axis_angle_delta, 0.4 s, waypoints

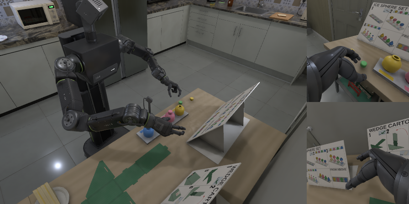R 696 -99 222, 19 82 -53, 97 -23 0, 77, tips 13 -6 105, 20 82 107, 5 85 105, -8 34 55, -18 33 50. L 476 268 52, 56 -54 -63, -69 -73 0, 44, tips 12 -11 104, 20 -68 106, 5 -67 105, -8 -34 55, -18 -33 50. Base. Camera 938 -578 796, -46 61 -65, 79 61 0

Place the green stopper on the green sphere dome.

right position: 0.0 0.0 0.0; gripper: 7.8; thumb: 0.0 0.0 0.0; index: 0.0 0.3 -0.1; middle: 0.0 0.0 0.0; ring: 0.0 0.0 0.0; little: 0.0 0.0 0.0
left position: 4.4 0.2 -2.3; rotation: 0.97 -0.24 -0.02 0.7; gripper: 4.4; thumb: 0.0 0.0 0.0; index: 0.0 0.0 0.0; middle: 0.0 0.0 0.0; ring: 0.0 0.0 -0.1; little: 0.1 0.0 -0.1
base: 0.0 0.0 0.0
